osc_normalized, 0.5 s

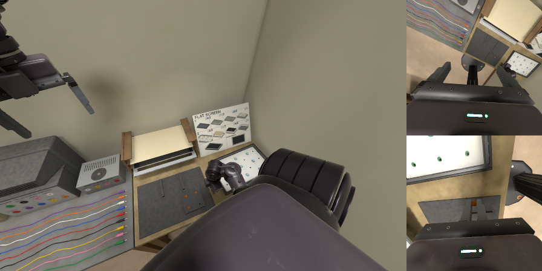R 294 -294 62, 0 0 -100, -93 38 0, 11. L 511 25 604, 0 0 -100, 0 -100 0, 110. Base. Head -43 47. Camera 112 -55 806, 50 -46 -73, -68 -73 0

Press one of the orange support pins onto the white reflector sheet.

[0.001, -0.734, -0.002, 0.000, 0.000, 0.000, 1.00, 0.002, -0.003, 0.000, 0.000, 0.000, 0.000, -1.00, 0.000, 0.000, 0.000, 0.000, 0.000]
